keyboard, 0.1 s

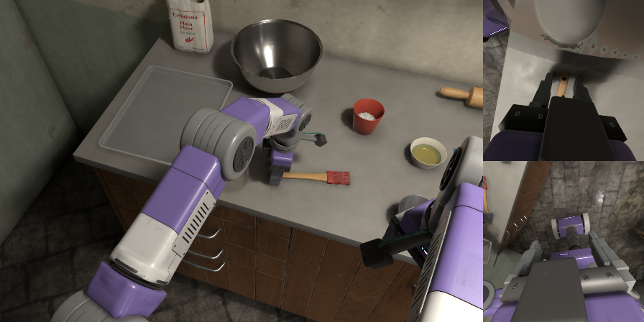R 210 547 212, 0 100 0, 42 0 -91, 94. L 64 920 646, -12 99 1, 8 0 100, 43. Camera 936, -2 80 60, 100 2 0

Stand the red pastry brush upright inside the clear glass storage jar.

L> x34
